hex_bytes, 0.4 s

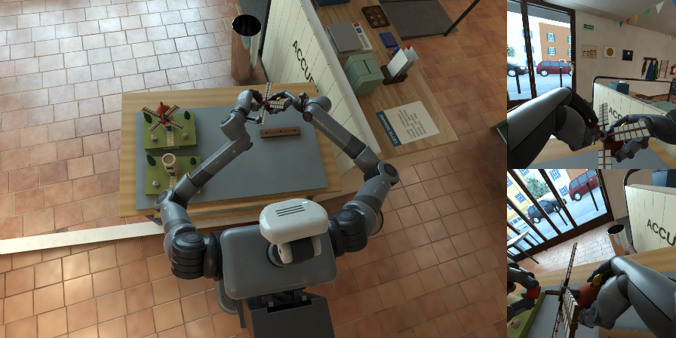R 177 1009 673, -83 53 -19, -5 27 96, 50, tips 17 13 124, 26 79 125, 6 79 125, -14 42 56. L 113 931 641, 61 69 39, 22 33 -92, 7, tips 17 -35 123, 25 -58 124, 6 -58 124, -14 -42 56. Base. Camera 1184, 9 93 35, 100 -10 0

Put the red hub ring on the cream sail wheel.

800800800800800800A2C8008008008008008008008008008008008007F17DD82770C7B580BFFF800800800800800800800800800800800800800800800
